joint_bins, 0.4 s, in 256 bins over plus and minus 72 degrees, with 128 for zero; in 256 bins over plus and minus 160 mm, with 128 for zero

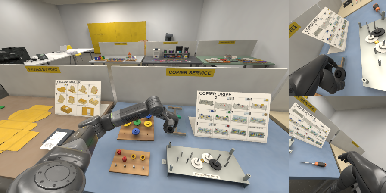R joints -31 63 45 131 57 -52 22, 406 -413 221, 42 2 -91, 91 4 42, 96, tips 15 -12 123, 21 106 124, 4 106 125, -13 107 122, -28 104 102. L joints 50 49 -45 107 55 -71 19, 508 214 113, 0 1 -100, -90 43 0, 26, tips 16 -18 124, 15 -74 125, 6 -45 62, -10 -43 56, -22 -42 51. Torso joints 294. Base. Head 38 30. Camera 82 55 607, 66 53 -53, 62 -79 -2

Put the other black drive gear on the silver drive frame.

128 128 128 128 128 128 128 255 128 128 128 128 128 128 128 128 128 128 128 128 128 128 128 132 113 121 139 119 117 139 29 128 128 128 128 128 128 128 128 128 128 128 128 128 128 128 128 128 128 128 128 128
